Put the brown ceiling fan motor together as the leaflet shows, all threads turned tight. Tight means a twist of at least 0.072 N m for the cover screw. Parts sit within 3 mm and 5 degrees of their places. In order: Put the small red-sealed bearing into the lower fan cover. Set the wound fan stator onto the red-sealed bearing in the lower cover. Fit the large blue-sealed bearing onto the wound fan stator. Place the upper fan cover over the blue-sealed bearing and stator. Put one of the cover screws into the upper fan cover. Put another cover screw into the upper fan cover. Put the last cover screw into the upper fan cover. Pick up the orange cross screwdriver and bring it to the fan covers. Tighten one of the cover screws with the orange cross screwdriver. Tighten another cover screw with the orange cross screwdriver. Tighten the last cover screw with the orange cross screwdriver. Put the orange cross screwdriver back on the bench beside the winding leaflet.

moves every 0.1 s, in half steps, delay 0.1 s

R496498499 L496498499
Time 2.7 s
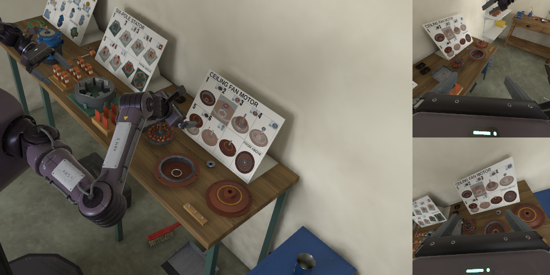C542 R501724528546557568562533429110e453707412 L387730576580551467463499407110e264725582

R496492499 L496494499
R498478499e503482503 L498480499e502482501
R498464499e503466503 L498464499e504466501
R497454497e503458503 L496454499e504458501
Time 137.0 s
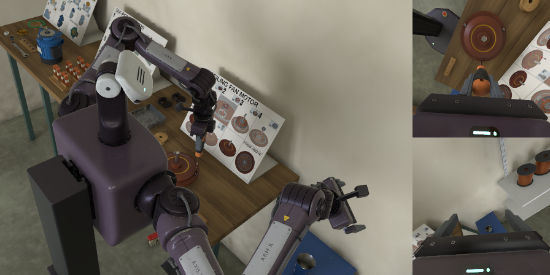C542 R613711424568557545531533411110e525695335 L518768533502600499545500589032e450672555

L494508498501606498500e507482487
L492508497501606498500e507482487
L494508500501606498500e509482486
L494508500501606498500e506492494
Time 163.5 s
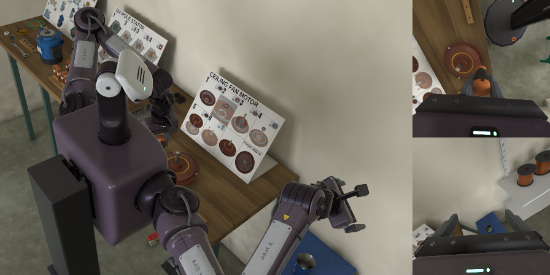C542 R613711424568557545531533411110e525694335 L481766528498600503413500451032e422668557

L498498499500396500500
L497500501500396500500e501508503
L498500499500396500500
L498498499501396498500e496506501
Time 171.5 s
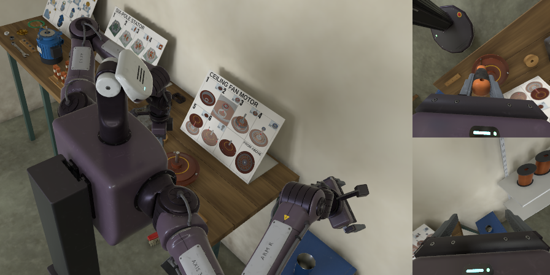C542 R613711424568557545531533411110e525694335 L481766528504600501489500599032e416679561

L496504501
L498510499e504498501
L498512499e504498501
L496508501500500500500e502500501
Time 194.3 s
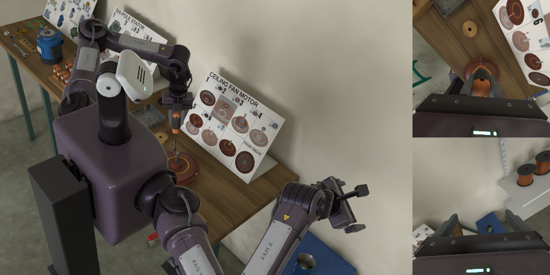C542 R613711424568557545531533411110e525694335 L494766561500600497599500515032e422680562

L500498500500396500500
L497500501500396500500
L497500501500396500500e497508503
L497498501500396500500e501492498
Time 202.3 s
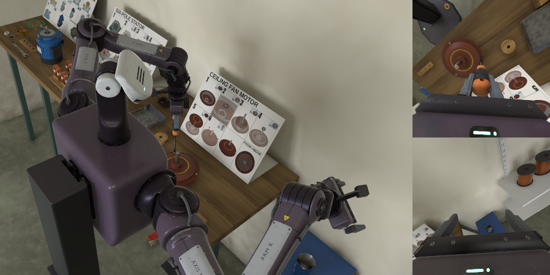C542 R613711424568557545531533411110e525694335 L495768561504600500508500600032e421679562

L496506499500606500500e510486495
L496506499500606500500
L494506498500604500500
L494506498501604498500e512486496
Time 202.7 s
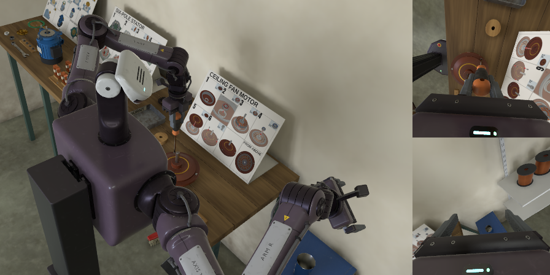C542 R613711424568557545531533411110e525695335 L495768561502600497577500563032e422676561

L494506500501606498500e510492497
L494506500501606498500
L496506501500606500500
L496506501500606500500
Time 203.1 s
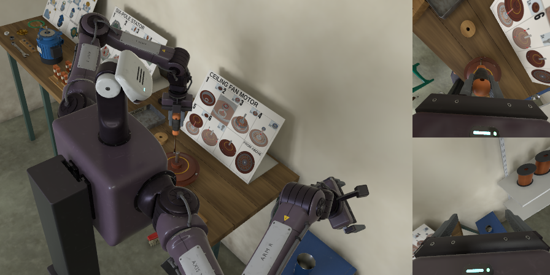C542 R613711424568557545531533411110e525695335 L494768560499600496599500489032e424674560

L495506502501606498500e508502501
L495506502501606498500
L495506502499606497500
L495506502499606497500
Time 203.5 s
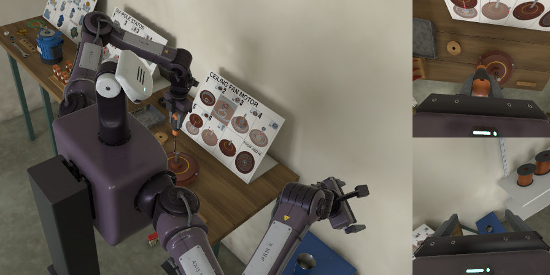C542 R613711424568557545531533411110e525695335 L494768561496600498561500421032e426672559

L497508503501606498500e501508504
L497508503501608498500
L499508504498606499500
L499508504498606499500e499506502
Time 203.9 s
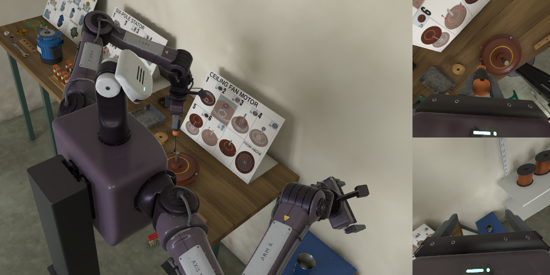C542 R613711424568557545531533411110e525694335 L493768561496600501485500401032e427671559

L497508501499606497500
L497506501499598497500e498490495
L497498501498562499500
L498490499498516499500
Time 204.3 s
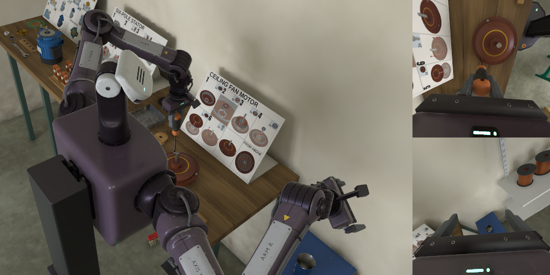C542 R613711424568557545531533411110e525695335 L494768562497600503423500436032e427670558

L496488499498460499500
L497492497500416500500
L495498496500400500500e504510506
L496500499501396498500
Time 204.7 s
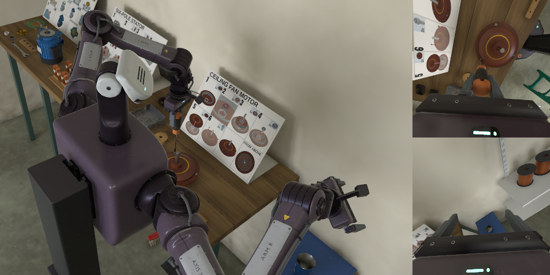C542 R613711424568557545531533411110e525695335 L494766561496600501453499412032e426671559

L496498499501396498500
L497498497500396500500
L499498497500396500500e503512503
L499500497500396500500
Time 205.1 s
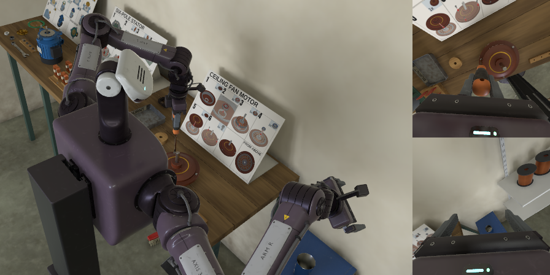C542 R613711424568557545531533411110e525694335 L494766561497600498531499405032e425674560

L499498497500396500500
L499498497500396500500
L500500500500396500500e499512504
L500500500500396500500
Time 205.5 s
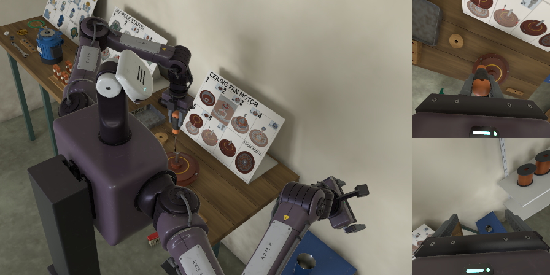C542 R613711424568557545531533411110e525695335 L494766561499600497590500456032e423678561

L500498500500396500500
L500498500500396500500e495506502
L500500500500398500500e501492498
L500500500500396500500
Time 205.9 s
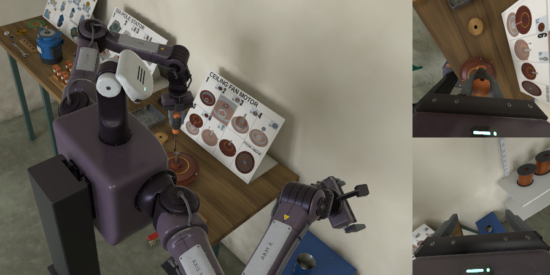C542 R613711424568557545531533411110e525695335 L495766561502600497594500534032e422680562

L498498499500396500500e497506501
L497498501500396500500
L497498503500396500500e502502501
L497500503498396499500e503488497
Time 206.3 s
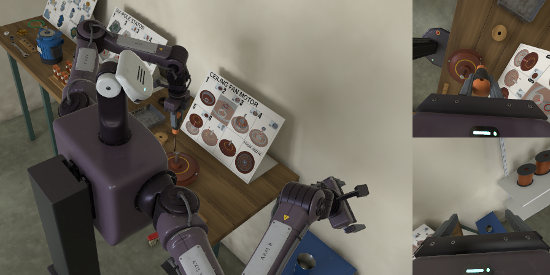C542 R613711424568557545531533411110e525695335 L495766561503600499541500591032e421681562

L499498502500396500500
L497498501500396500500
L496498501500396500500e504498499
L495500502500404500500e508486496
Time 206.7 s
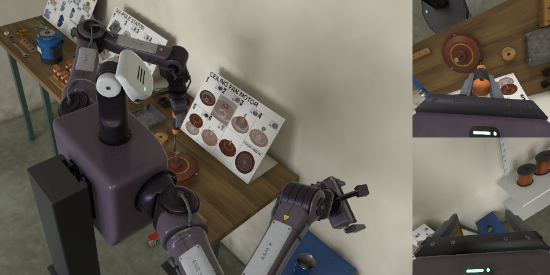C542 R613711424568557545531533411110e525694335 L495766562503600501462500593032e421681562

L497500501500442500500
L498504499500480500500
L496510499
L496512499
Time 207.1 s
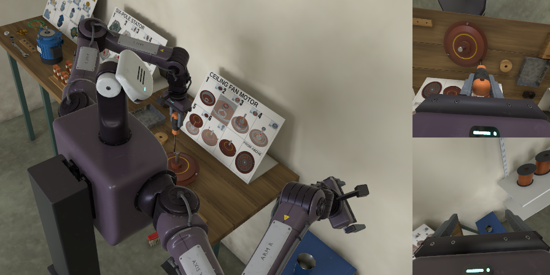C542 R613711424568557545531533411110e525695335 L495767562502600503432499573032e422679562

hold
hold
L496508499500544500500
L498508499500590500500e501492498
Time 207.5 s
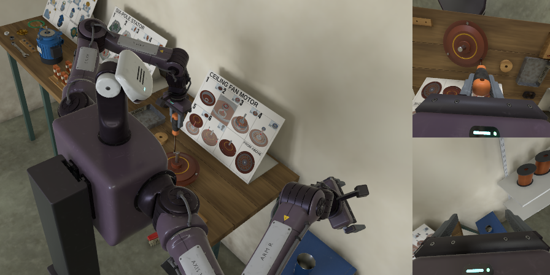C542 R613711424568557545531533411110e525695335 L495768562503600503435499576032e422680562

L498508499498604499500e503490497
L496508499500606500500e503492497
L497508497500606500500e505492498
L496508499500606500500e505492498
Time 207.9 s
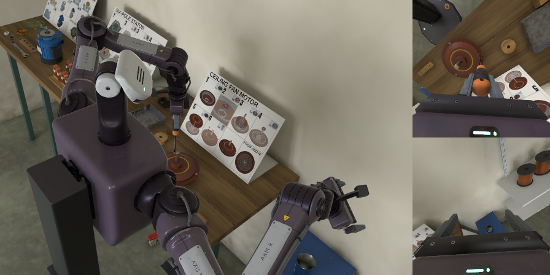C542 R613711424568557545531533411110e525694335 L495768561504600500508500600032e421677561

L494508498500606500500e508490496
L494508498500606500500e508488496
L494508498500606500500e508500501
L494508500501606498500e508502501
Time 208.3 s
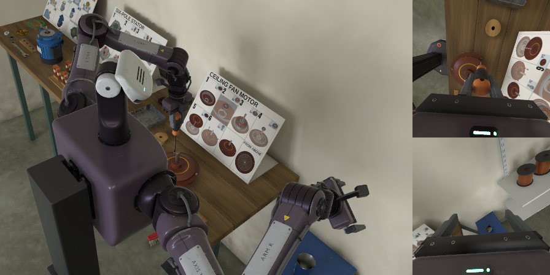C542 R613711424568557545531533411110e525694335 L495768561502600497577500563032e423675560

L494508500501606498500e509496499
L494508500501604498500e512492496
L496508501501606498500e511500500
L495508502501606498500e508506503
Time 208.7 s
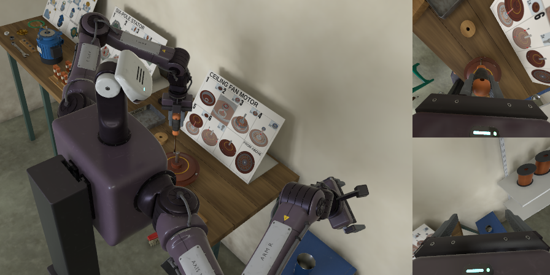C542 R613711424568557545531533411110e525695335 L494768560499600496599500489032e424673560

L495508502501606498500e511498500
L495508502501606498500e510490495
L495508502501606498500e506502500
L497508503501606498500e506506502
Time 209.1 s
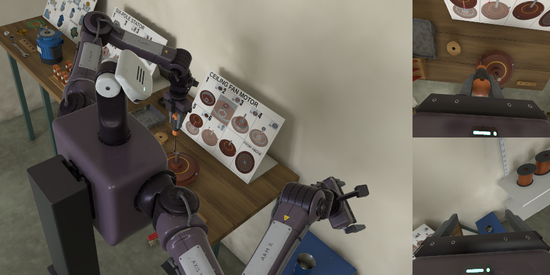C542 R613711424568557545531533411110e525694335 L494768561496600498561500421032e426672559

L496508505499606497500e505496498
L497508503499606497500e499504502
L497508503499606497500e499508504
L499508504499606497500
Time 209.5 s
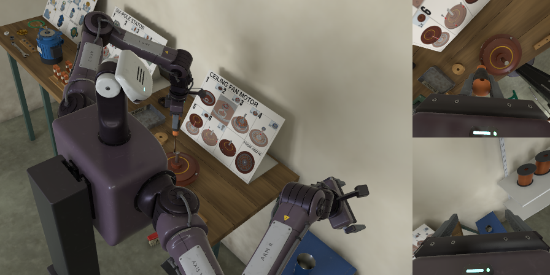C542 R613711424568557545531533411110e525694335 L493768561496600501485500401032e427672559

L499508502499606497500e495506502
L499506502501598498500e497510503
L497500501498562499500
L497492501498514499500
